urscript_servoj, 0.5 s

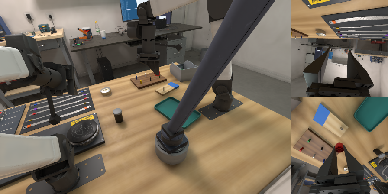R joints 33 14 91 74 83 -27, 311 -138 106, -7 10 -99, -86 49 11, 24. L joints 3 -37 146 19 76 -15, 334 254 108, 75 -28 -60, 39 92 6, 55. Camera -192 159 385, 74 -33 -59, -45 -89 -6
servoj([0.5727, 0.2510, 1.5960, 1.2954, 1.4516, -0.4775]) # right
rq_move(175) # right
servoj([0.0602, -0.6455, 2.5541, 0.3267, 1.3304, -0.2565]) # left
rq_move(68) # left

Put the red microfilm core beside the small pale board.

servoj([0.7326, 0.2275, 1.7038, 1.1803, 1.4049, -0.8950]) # right
rq_move(192) # right
servoj([0.1825, -0.4651, 2.3317, 0.6562, 1.1341, -0.6804]) # left
rq_move(98) # left
